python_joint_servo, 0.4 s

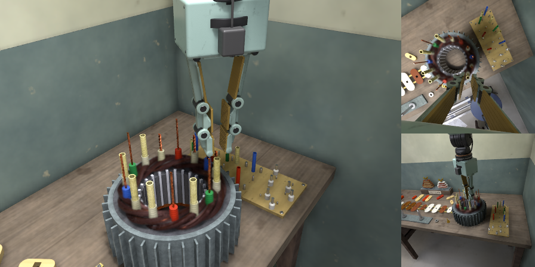R joints 7 33 107 0 40 29, 757 -86 242, 1 0 -100, -59 -81 0, 20. Torso joints 166. Camera 467 335 565, 52 -67 -52, -79 -61 -1
arm.servo_j([0.118, 0.581, 1.865, 0.000, 0.690, 0.512])
arm.gripper.move(0.020)
torso.move(0.166)

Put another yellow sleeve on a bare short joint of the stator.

arm.servo_j([0.168, 0.617, 1.700, 0.003, 0.823, 0.565])
